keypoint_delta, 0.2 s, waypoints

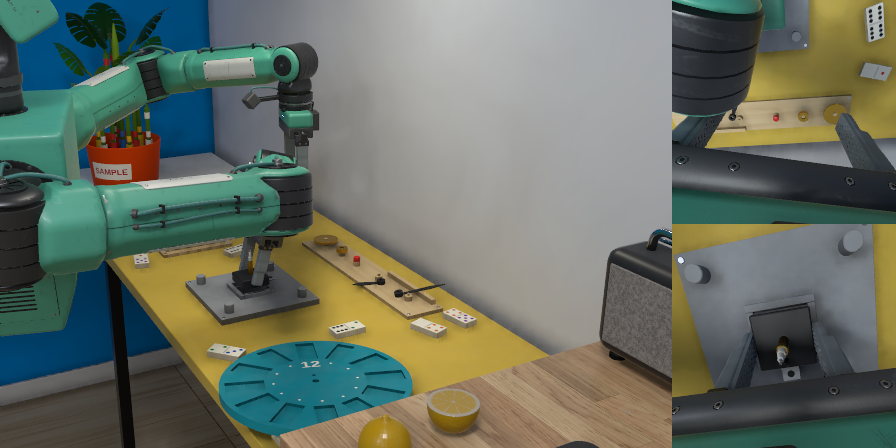R -164 655 1563, -23 97 -12, -47 0 88, 55. L -79 471 1664, 0 100 0, -24 0 97, 110. Base. Camera 1461, 0 33 94, 100 0 0

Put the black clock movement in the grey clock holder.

R487499502520499506533509484 L500500499500499501500500501 B500500500
